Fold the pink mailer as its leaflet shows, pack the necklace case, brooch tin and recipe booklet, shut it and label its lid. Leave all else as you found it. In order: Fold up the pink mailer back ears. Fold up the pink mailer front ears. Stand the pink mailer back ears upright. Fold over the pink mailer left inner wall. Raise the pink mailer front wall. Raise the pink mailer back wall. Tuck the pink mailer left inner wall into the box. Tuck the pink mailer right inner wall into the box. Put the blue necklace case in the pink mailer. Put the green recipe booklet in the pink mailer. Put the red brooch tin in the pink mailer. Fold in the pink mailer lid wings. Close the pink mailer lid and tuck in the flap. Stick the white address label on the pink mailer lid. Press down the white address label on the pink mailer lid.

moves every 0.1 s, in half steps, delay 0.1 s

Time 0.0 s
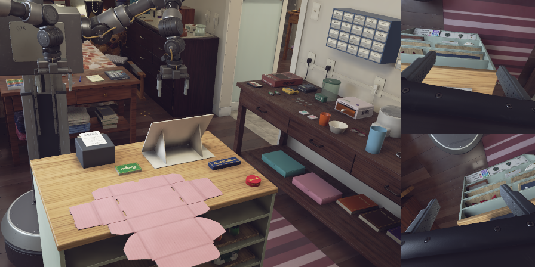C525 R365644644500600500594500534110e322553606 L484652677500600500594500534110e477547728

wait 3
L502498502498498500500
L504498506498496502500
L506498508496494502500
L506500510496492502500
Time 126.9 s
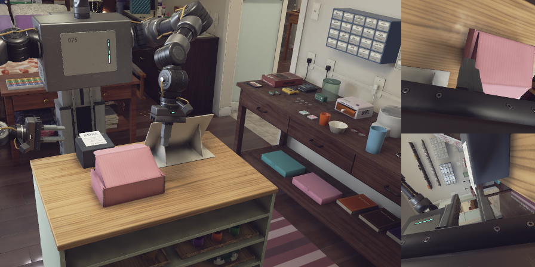C525 R388665591589511545491599494030e280615568 L483651552491597479413482454000e510561627

R495512518
hold
L504504502
R506502502
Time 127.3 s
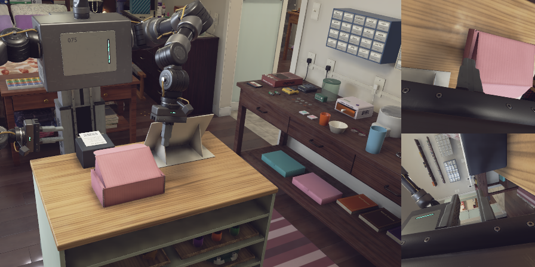C525 R387667594589509545492600496030e279616569 L483651552491597479413482454000e510561627

hold
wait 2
R506504502
R508504502
hold
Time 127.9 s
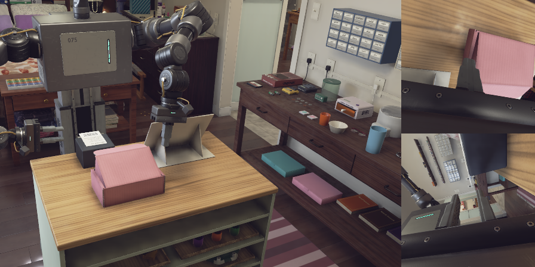C525 R387667594589509545492600496030e279616569 L483651552491597479413482454000e510561627

hold
hold
R508498494498500502470
R515492481494500506500 L502502502500498500540
R527482461490502512500 L498500502500494500540
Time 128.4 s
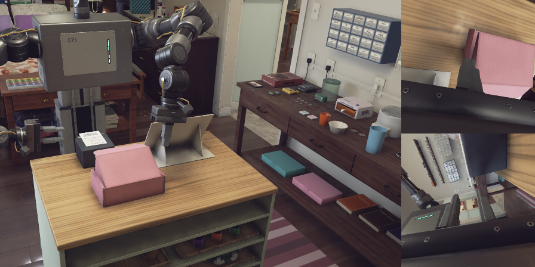C525 R388666593589510545491600495023e280616569 L483651552491597479413482454000e510561627

R536472441485504519500 L492498502500486502540
R547462418479504525500 L480494503498472502540
R555454402475504529500e505446484 L470492503498458504540
R560454394473506531500e521440473 L458486505498442506540
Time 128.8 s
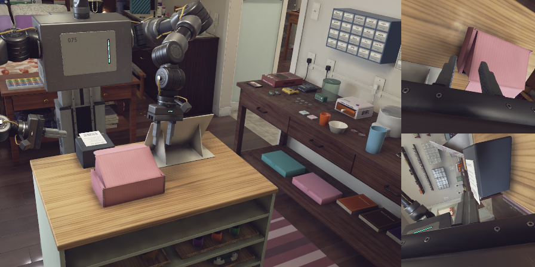C525 R395660579587527541478596484000e282610565 L480650552493597478421481441048e510561627

R562460390473506533500 L452484506498432506533
R568472387471506537500 L444482506496426506500
R572484387469506541500 L442484506496424508500e412488451
R574500387468504543500 L442492506496424510500e404490449
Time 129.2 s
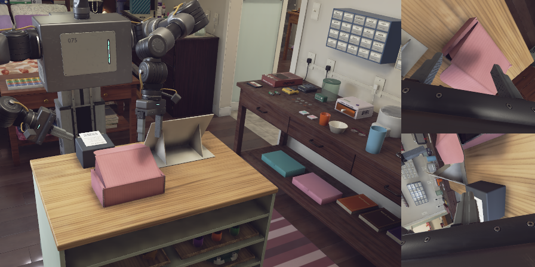C525 R409652553577558528452580465000e301595551 L467646553502596474465476410088e505560624

R576512389468504543500 L440500506496424508500e396502444
R578526393470504543500 L436516504494424508500e390518438
R575536405471504541500 L432532502492428508500e382528436
R562554438477504533500 L438544502492438508500
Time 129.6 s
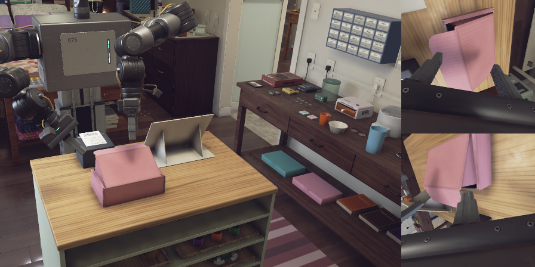C525 R424655531556582511431554452000e332583543 L454648554510596473517471406088e494562617

R549568470485502521500 L446546502494448506500
R530562493492502510500 L462536501494464504500
R516544501496500506500 L476524501496478502500
R506522504498500502500 L492512500498490502500
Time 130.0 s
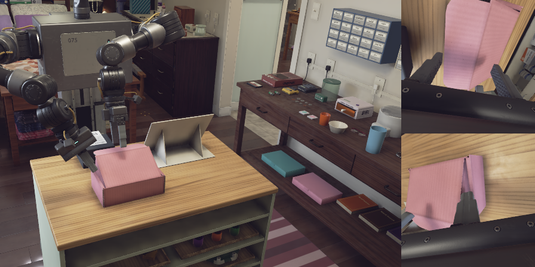C525 R431666527548588505425544450000e346586542 L444655553515595472543469415088e485568612

hold
hold
R504504504 L504502504500500500500
R502504502
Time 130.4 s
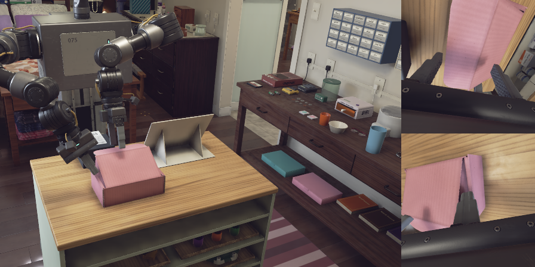C525 R431666527548588504425543450000e346586542 L444655554514595473545469416088e485569612

hold
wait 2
R502502502
R500502500
hold
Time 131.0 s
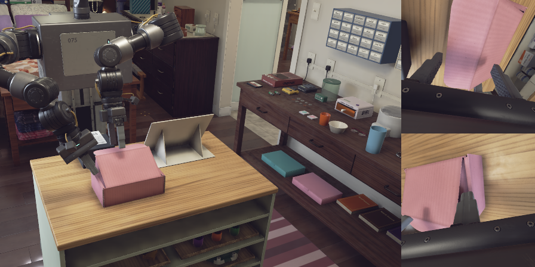C525 R431666527548588504425543450000e346586542 L444655554515595473545469416088e485569612

hold
hold
R502510502 L504510502
R500520502498500502500 L502518502
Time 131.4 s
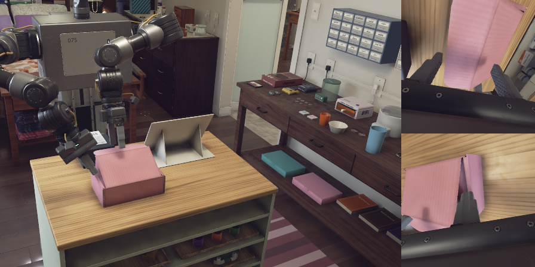C525 R431666527548588504425543450000e346586542 L444655554515595473545469416088e485569612

R500522502 L502524502
R502518502 L504524500
R504516500 L506520500
R504516500 L506516500
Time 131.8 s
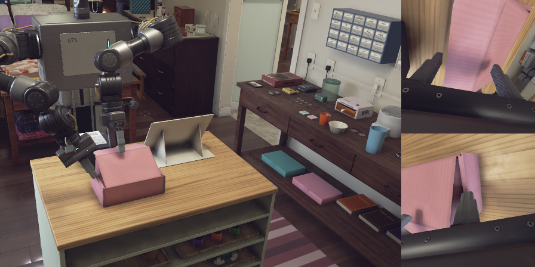C525 R430670527547588504425542449000e346588542 L444660553515595473545469416088e485571611

R502518502 L506512500
R502520502 L508508498
R502526502 L508504494
R502532502502500502500 L510502492
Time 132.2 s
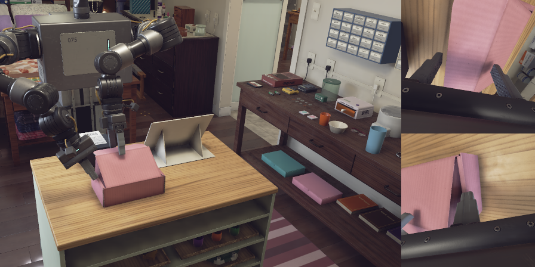C525 R431671527549587503426543449000e346590542 L444661553515595472545469416088e484573610

R500532500 L510502490
L512500488500498500497
L513502486500498500497
L513504484
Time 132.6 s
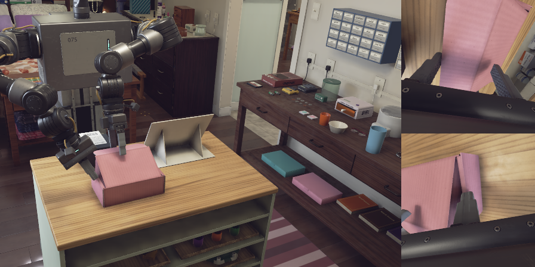C525 R431671527549587504426544449000e346591542 L445660551515595472545469417088e484573610

L513506484500500498496
L513508486498500498500
L513510484494500496500
L515512481492500496497
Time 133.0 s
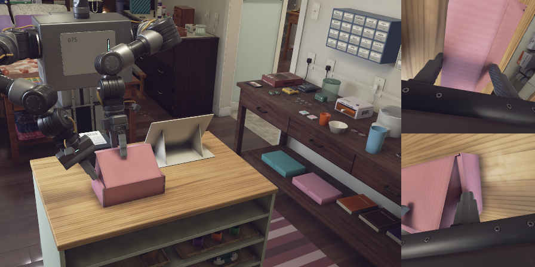C525 R431671527550587504426545449000e346591542 L447661548516594471545466417081e484574610

L513514482492500496500
L515518479492500496496
L515520477492500496500
L515526477494500496494
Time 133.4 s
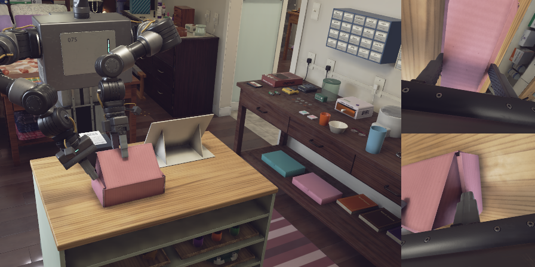C525 R431671527550587504426544449000e346591542 L448661545520591464543459420077e483574610

L517530477496500498500e435516480
Re468510499 L515534479500500500490
L512532488502500500490
L504534502504500502490
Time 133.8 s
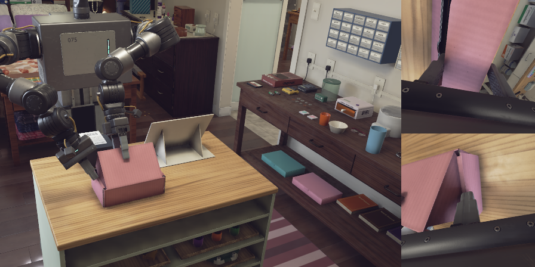C525 R431671527550587503426544449000e346590542 L450661542523587456541450424072e482574609

L502534506504500502490
L500530508504500502490
L498532512
L498532512
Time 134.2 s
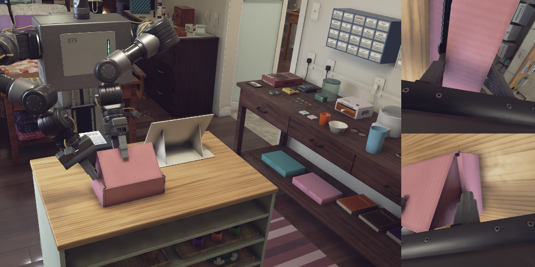C525 R431671527550587504426544449000e346590542 L449662544526583451540445427070e481575609

L498530510
hold
L502528504516500507500
hold
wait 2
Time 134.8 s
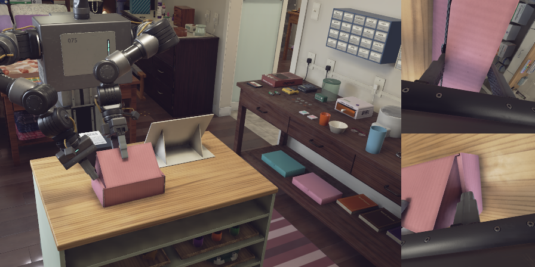C525 R431671527550587504426544449000e346590542 L449663544526583451540444427071e481575609

hold
L500508506516500507529
L500490510518500509527
L497482516528502513500
L491478524535504517530
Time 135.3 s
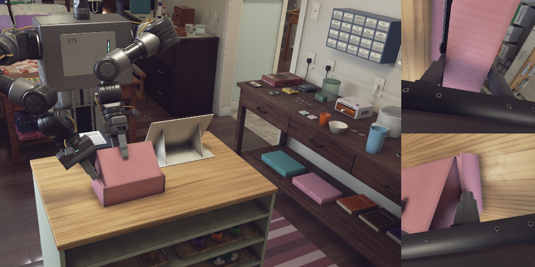C525 R430671527549587505426545449000e346590542 L448660546523588458542452423085e482573610

L497476520537502521500
L499480518537500521500
L498482512533500517500
L500488506526500513500
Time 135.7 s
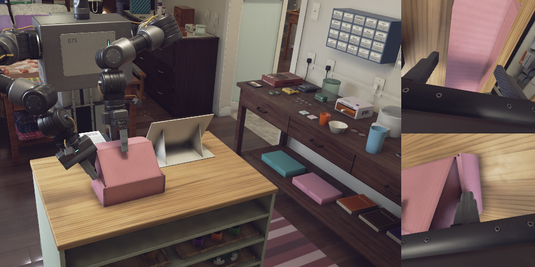C525 R431671527549587504426545449000e346590542 L446654550511597479546477414100e484570611

L502496502
L506504500506500504500
hold
hold
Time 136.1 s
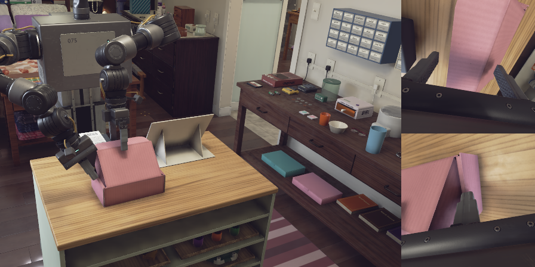C525 R430671527549587504426545449000e346590542 L446653550507599486547484413100e483570611

L506508500
L508510496504498500500
L512516490508498502500
L513516486508498502500
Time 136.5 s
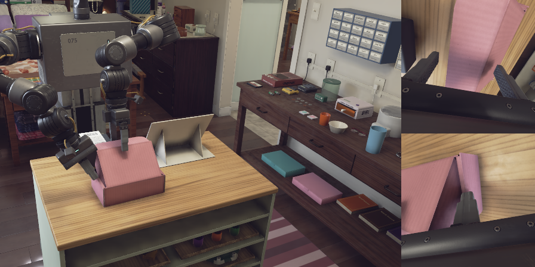C525 R431671527549587504426544449000e346590542 L446654549507599488547486413100e481571610

L515512485
L516514489
L514526492
L512536494
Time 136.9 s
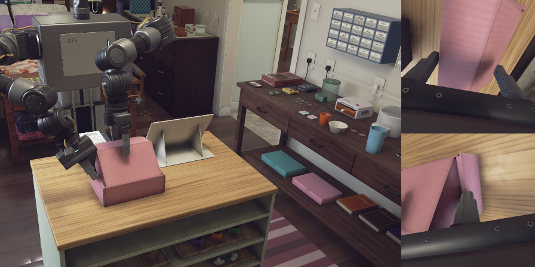C525 R430671527549587504426545449000e346590542 L448656547507599490548488413100e479573609

L512538492
L514536490
L516534487
L515532485500500500497
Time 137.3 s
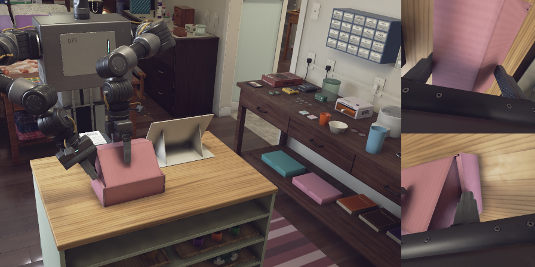C525 R430671527549587504426545449000e346590542 L449662545507599490548488413100e478577608

L517530483e419520481
L517528485
L516532489504500502494
L516532489506498502488
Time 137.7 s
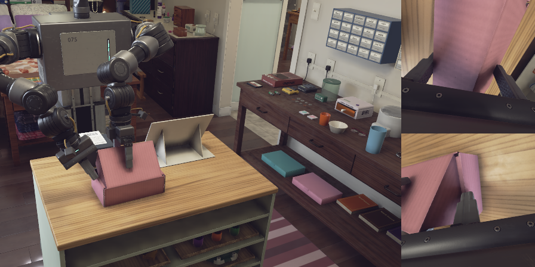C525 R430672527549587504426544449000e346590542 L451663541507599487548485413095e476578607

L514536496
L510538504508500502490
L504528512500500498490
L499526520496500496490
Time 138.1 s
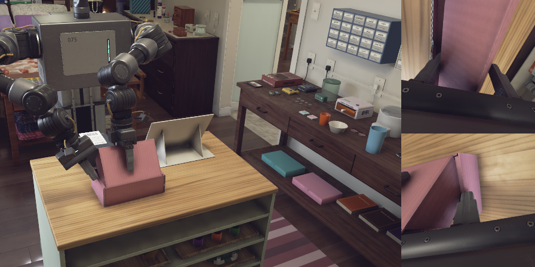C525 R430672527549587504426544449000e346590542 L452665538510598483548481414080e476580607

L497522520494500494500
L493518520494502496490
R502528498 L489512520492502496490
L485512523492504494490
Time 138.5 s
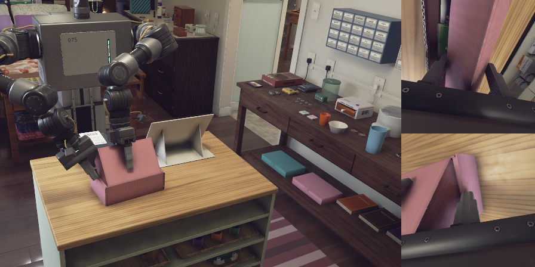C525 R430672528549587505426544449000e346590542 L452666540515595474548470418066e480579608

L487510520492504492490
L489510518492504494490
L489510516494504496490
L494508512496504498490
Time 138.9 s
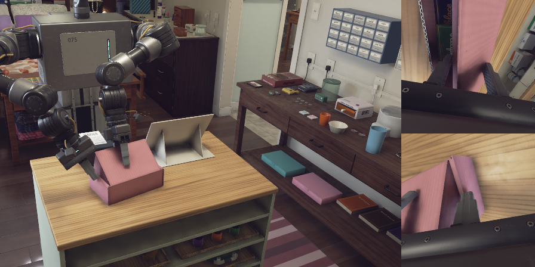C525 R430672528549587505426545449000e346590542 L450666543521591465546460421050e482578608

hold
hold
hold
hold
L500510506516502509507
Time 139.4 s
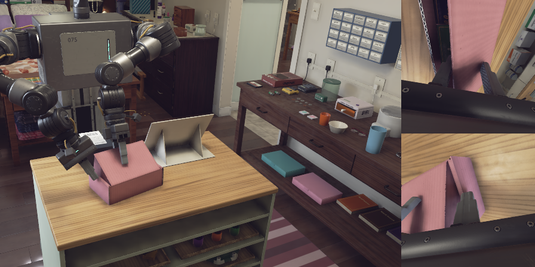C525 R430672528549587505426545449000e346590542 L449666544521591463544458421047e482577609

L498512512531500515519
L497512516535500519500
L499512516531500515517
L497514518524502513500
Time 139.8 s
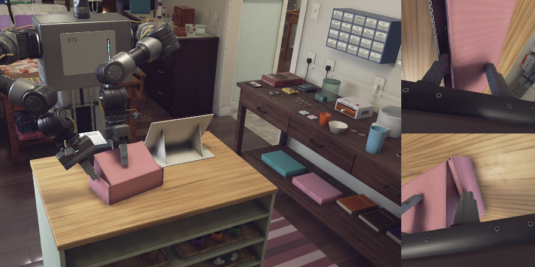C525 R430672528549587505426545449000e346590542 L448667546513597478547474416067e482579608

L497514518520500509510
L495516520518500509500
L497516518516500507504
L499518516514500507500
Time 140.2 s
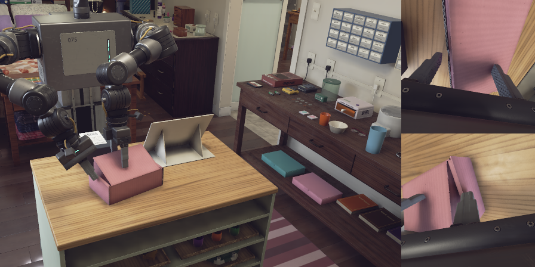C525 R430672528549587505426545449000e346590542 L446668549505599491548490413090e480580607

L500520512512500506500
L502520510510500504500
L504520508508500504500
R502520496 L506520506
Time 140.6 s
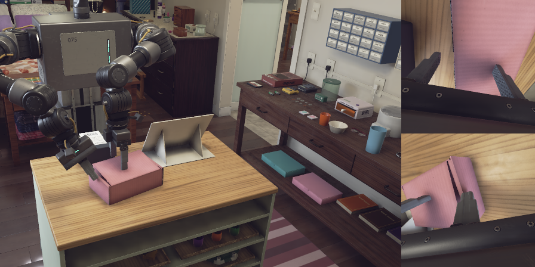C525 R430672528549587505426545449000e346590542 L445670551502600499549498413094e479583607

R502512496 L506522506
R502504496 L506524506
R502494498 L506522506
R504484498 L506508506
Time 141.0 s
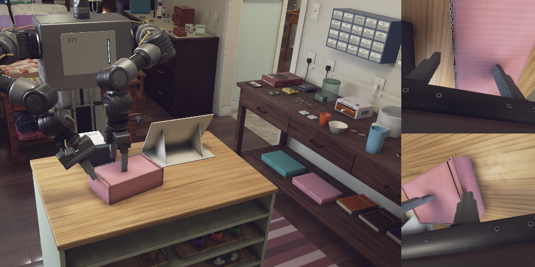C525 R430671528548587505426544449000e346589542 L445672551501600499549499413094e479584607

R504478498500500502530 L506496506
R500478498500500500500 L506486506504504500500
R494474498 L506474506502508500460
R482454501504500494500 L506456508498516500460
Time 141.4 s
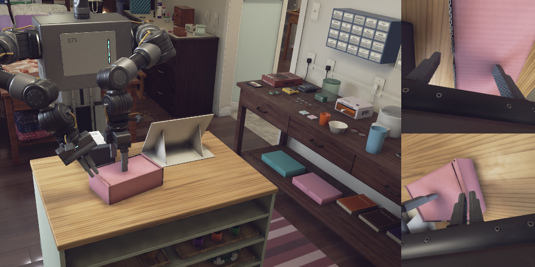C525 R430667527548588504425543450013e346586542 L445670551501600500548500412094e478583607

R470436507508500490500 L512438510496526500460
R451438540517498477500 L533442515494544498460
R439454578525496465500 L553456518490560496460
R430474603531496459500e301558541 L569474522490570494460e511450518
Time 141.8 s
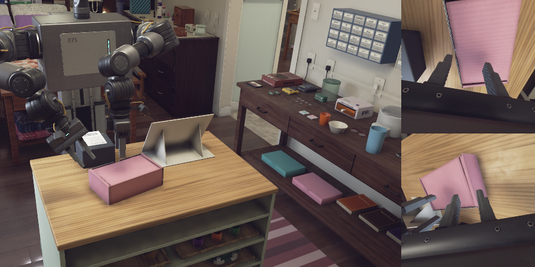C525 R422655532558581511431556453030e325586544 L449658552501600496525496403044e486571611

R428486613532494457500e310564559 L573486521490574492463
R432498618532494457500 L575492523490574492500
R434510620533494459500 L577494523488572494500
R440526620531494463500 L577494523488572494500
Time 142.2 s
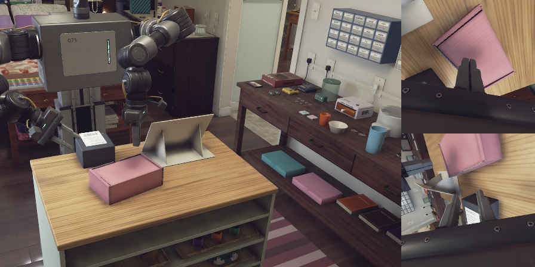C525 R409652552576559527451579464030e302594551 L461654556502599489479489403000e497565618

R442538620531494463500 L575494523490570494500
R446548616529494465500 L563494520492560494500
R448552610527494469500e432538562 L549496514492548496500
R455548598525494473500 L534500511494534498500
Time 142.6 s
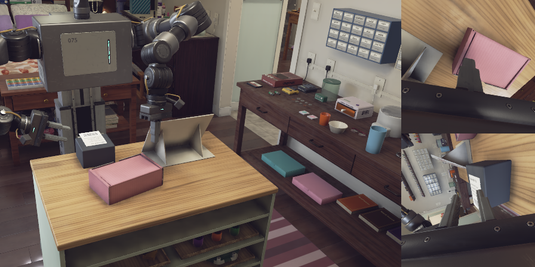C525 R395659578587528540477596483030e282610565 L476652560498598480433484428000e512560629

R467538577519496477500 L522500507496522498500
R478530555513498486500 L514502503
R487520534508498492500
R495512518504498496500
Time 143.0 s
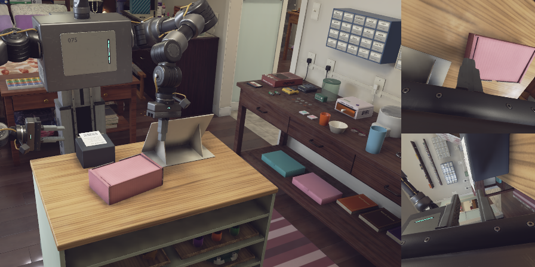C525 R388665592589512544490599494030e279615569 L480652562496598478423483438000e515560632

hold
hold
hold
hold
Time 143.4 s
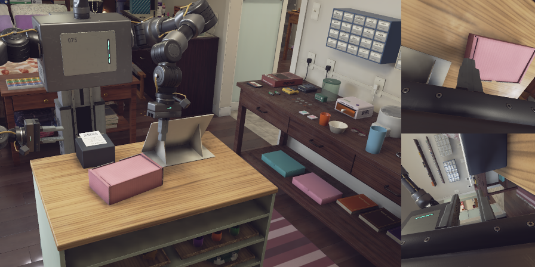C525 R387667594589509545492600495030e279616569 L480652561496598478423483438000e515560632

hold
R508502502
hold
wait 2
R512506506
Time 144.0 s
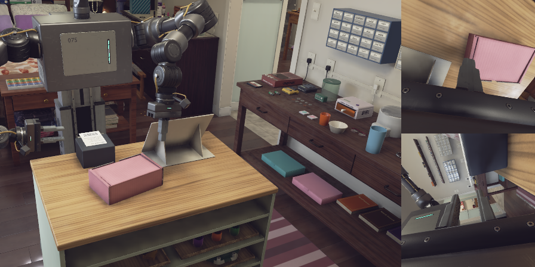C525 R387666594589509545492600495030e280616569 L480652561496598478423483438000e515560632

R524508511
R541512519502500500500
R551514522502502500500
R549512522
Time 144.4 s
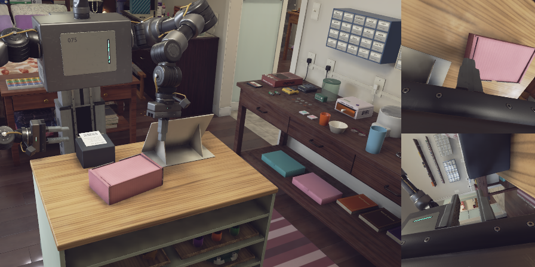C525 R392668596589509546492600496030e283619567 L480652561496598478423483438000e515560632

R543508520 L504502502
R537506519
R537504519
R533504517e496498500
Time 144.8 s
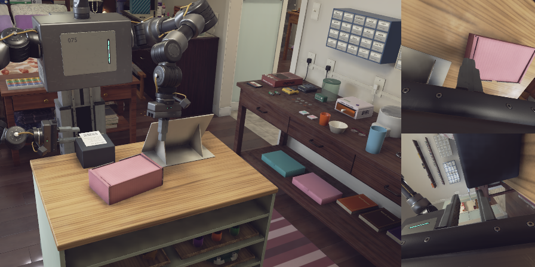C525 R401669601589509545492600496030e291626563 L480652562496598478423483438000e515560632

R528504513500500500470
R518504509
R508502504
hold
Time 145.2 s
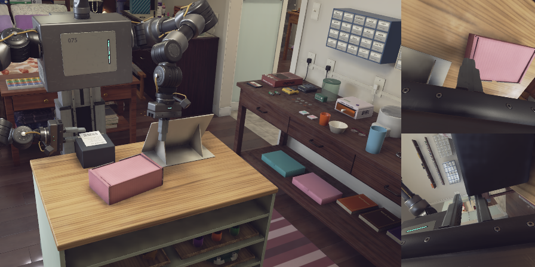C525 R405669602589508545492600496016e295628561 L480652561496598478423483438000e515560632

hold
hold
R504502502
hold
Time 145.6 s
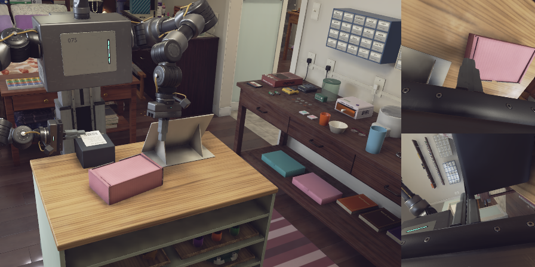C525 R404669602589508545492600496000e295627561 L480652561496598478423483438000e515560632

hold
R504496502
R504488502
R504480502
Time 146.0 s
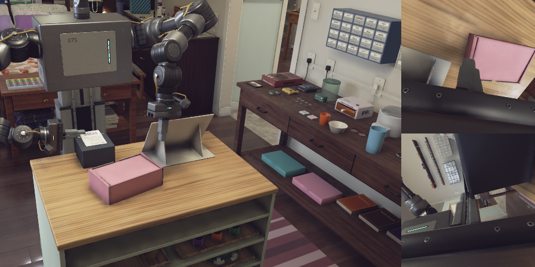C525 R404668602589508545492600496000e294627561 L480652561496598478423483438000e515560632

R504472502
R504456502
R504444502
R506448502
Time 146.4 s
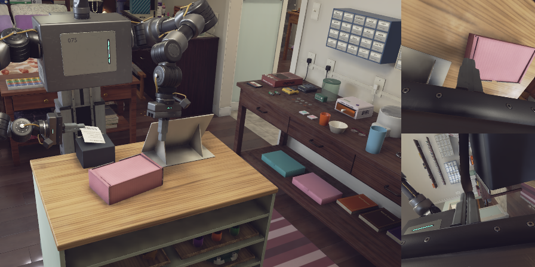C525 R404659602589508545493600496000e292623561 L480652561496598478423483438000e515560632

R504464502
R506482502
hold
hold
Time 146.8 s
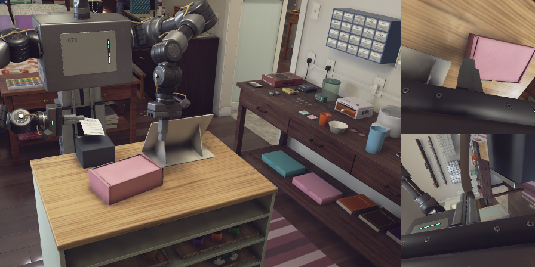C525 R404654602589509545492600496000e291620561 L480652562496598478423483438000e515560632

R504502502
hold
hold
hold
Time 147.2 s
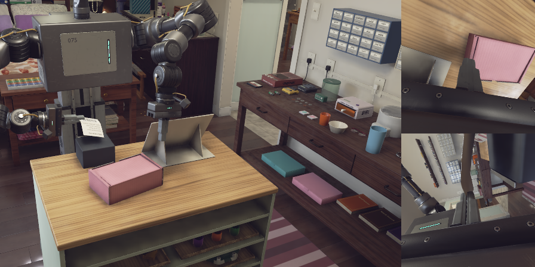C525 R404654602589508545492600496000e291620561 L480652561496598478423483438000e515560632

hold
hold
R510502492500498500500 L504502500
R519502479498496500500
